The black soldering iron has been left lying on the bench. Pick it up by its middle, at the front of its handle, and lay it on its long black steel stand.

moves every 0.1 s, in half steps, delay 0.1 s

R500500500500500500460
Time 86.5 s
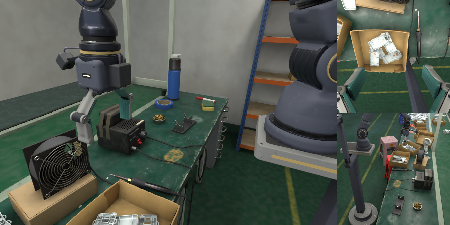C523 R473542330500600500541500591096e529436331

R504502506500500500460
R509504518500498500460
R518516537
R528532553502496501460
R532552559501494503460
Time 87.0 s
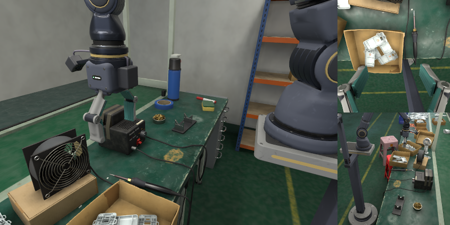C523 R477546337500600500539500592081e529435334

R530568558501494503461
R528576550501492503500
R525582542501492503500
R519586535502494501500
R515588529502494501500
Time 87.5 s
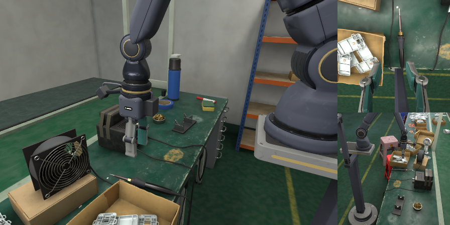C523 R484565350498600500533500594042e521441341

R513580524501494503500
R509568518
R505550509
R502530505
R501514503
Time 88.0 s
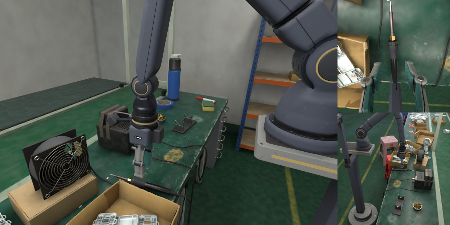C523 R486584354497600501530500595042e508455349

hold
R500502500
hold
hold
R501506498
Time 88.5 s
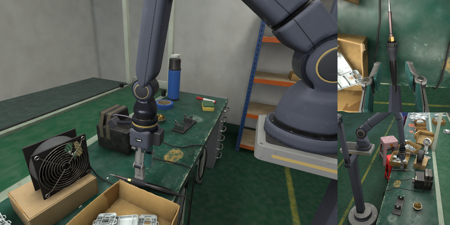C523 R486585355497600501530500595042e506456350

R501514498
R501528498500498500500
R499540497
R499542497
R500536500500500500460
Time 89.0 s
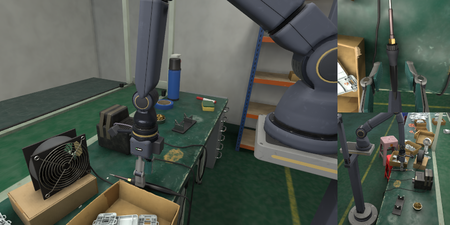C523 R486594354497600501530500596042e501463350

R500526500500500500460
R500516500502500501460
hold
R500502500500500500460
hold
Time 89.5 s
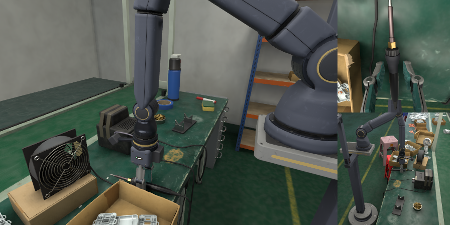C523 R486598354497600501530500596027e499467350

hold
hold
hold
hold
hold
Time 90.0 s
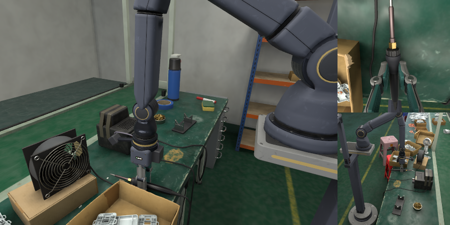C523 R486598354497600501530500596018e499467350

R502490501
R502476501
R503456503
R508438510500502500500
R517428521498514499500
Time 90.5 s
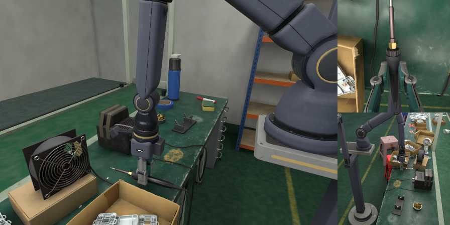C523 R487588355496600501530500595017e505459350

R524430533498528499500
R528442544498536499500
R531454552499536497500
R531464556499536497500
R530472558498536499500
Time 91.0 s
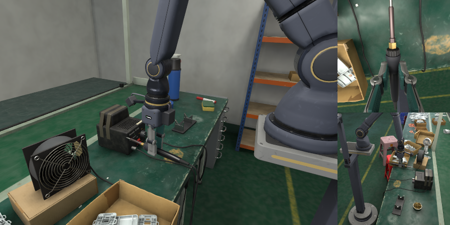C523 R495573368497600501558501582017e519446355

R530480560498536499500
R528484559498536499500
R526488558498536499500
R526490558498536499500
R525492560498536499500
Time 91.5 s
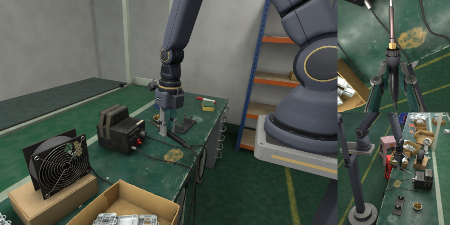C523 R503569384498600499582502557017e527444363

R523494559498536499500
R522496558499536497500
R522496558499536497500
R522498558498536499500
R522500558500536500500
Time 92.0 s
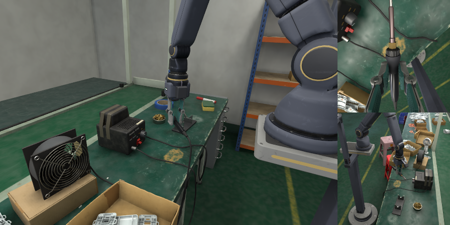C523 R509568399499600498596502528017e530446368

R521500560500536500500
R518502561498536499500
R519504564498536499500
R520506562498536499500
R519506564500536500500
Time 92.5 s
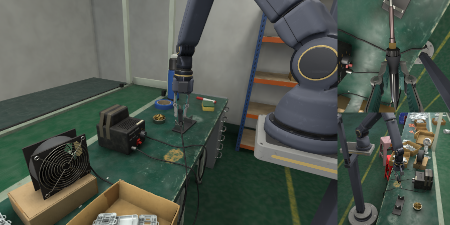C523 R515569417498600497600501490017e531452377

R517508567500536500500
R518510570498536499500
R516514571498536499500
R515520573500536500500
R515526573500532500500
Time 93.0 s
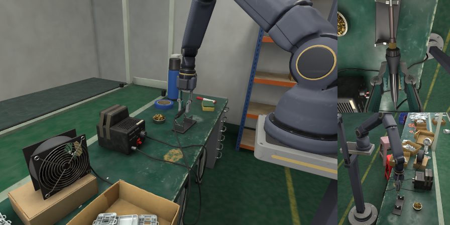C523 R520572437498600496590500457017e531463387

R510532564500522500500
R507536552
R504532530
R500522513
R498510504
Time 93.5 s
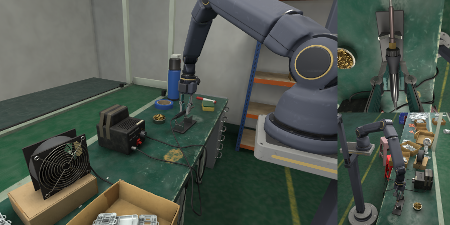C523 R521581448498600496586500448017e531475395

R500502500
R500500500500502500500
R500500500
hold
hold
R496506498500498500500
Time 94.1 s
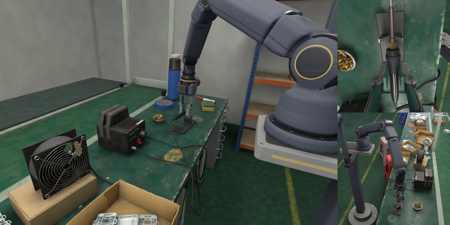C523 R521581448498600496585500447017e531475395

R495516497
R495526496500498500500
R497530497
R498528499499498502500
R498524499
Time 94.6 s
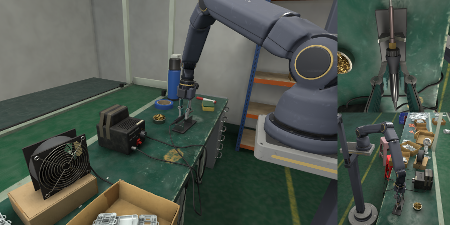C523 R520586448498600496586500449017e530478396

R498514499
R500508500
hold
hold
hold
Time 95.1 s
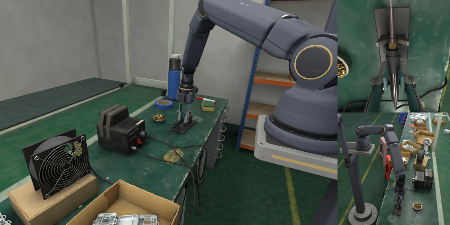C523 R520590447497600495586500449017e530481398

hold
hold
hold
R500502500500500500517
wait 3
R500500500
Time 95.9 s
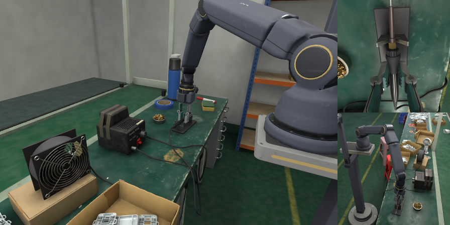C523 R520590447497600495586500449021e530481398

hold
hold
hold
R500496500500500500540
R500486500500500500540
R500472500500500500540
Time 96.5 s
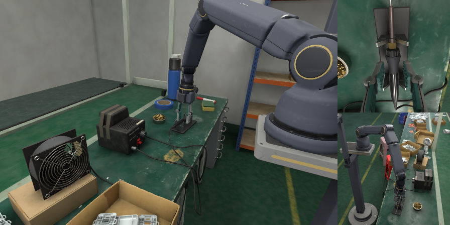C523 R520590447497600495586500449034e531481398

R500456500500500500540
R500440500500500500540
R500430500498500499540
R499426502500500500540
R500430500500500500534
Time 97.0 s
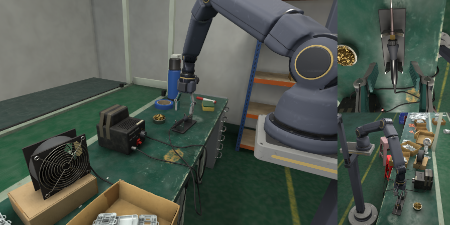C523 R520576447497600495586500449062e531472394

R501442498
R500462500
R499480502
R500492500
hold
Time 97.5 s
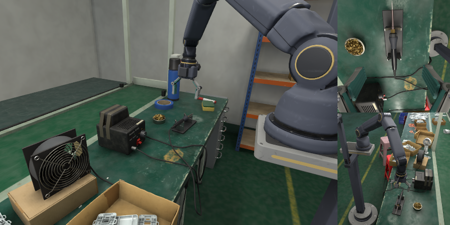C523 R520563448497600495586500449096e533464389

hold
hold
hold
hold
hold
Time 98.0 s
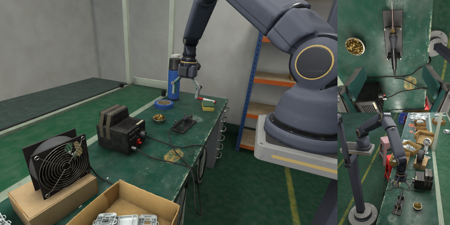C523 R520563447497600495586500449096e533464389

hold
hold
hold
hold
hold
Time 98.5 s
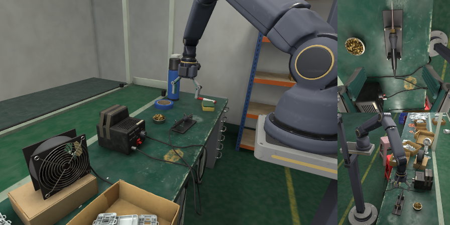C523 R520563447497600495586500449096e533464389

done
